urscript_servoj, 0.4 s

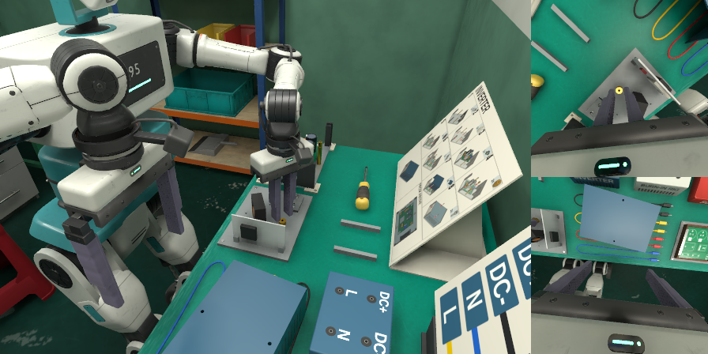R joints 122 65 -102 122 -70 97 -123, 356 -277 208, 0 0 -100, 0 -100 0, 128. L joints 78 22 -83 97 -100 94 39, 438 55 51, 0 0 -100, -58 -82 0, 22. Torso joints 322. Base. Camera 647 -531 579, -32 76 -57, 93 37 -3
servoj([2.1238, 1.1389, -1.7785, 2.1295, -1.2195, 1.7006, -2.1515]) # right
rq_move(0) # right
servoj([1.3684, 0.3817, -1.4402, 1.6995, -1.7454, 1.6481, 0.6840]) # left
rq_move(210) # left
set_torso([0.322])
set_base([0.000, 0.000, 0.0000])

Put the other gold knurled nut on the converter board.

servoj([1.3530, 0.3849, -1.4499, 1.6990, -1.7621, 1.6311, 0.6795]) # left
